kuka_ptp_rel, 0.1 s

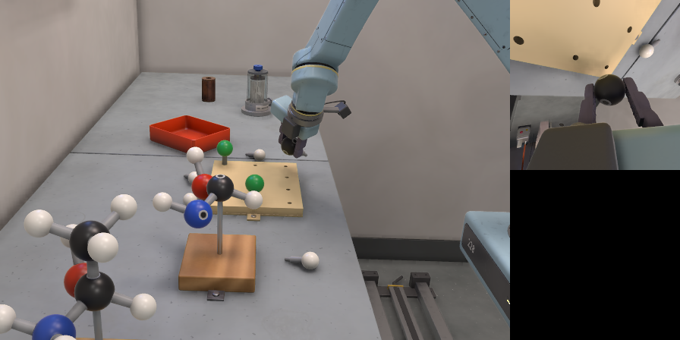R joints 19 37 -14 116 -40 15 -40, 471 -301 71, 10 -38 -92, 63 -69 35, 37. Torso joints 482. Base. Camera 554 819 475, 0 -93 -37, -100 -1 3

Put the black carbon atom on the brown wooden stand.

PTP_REL {A1 -4.63, A2 -1.16, A3 -2.78, A4 1.63, A5 1.62, A6 -2.15, A7 4.90}
GRIP(0.0)
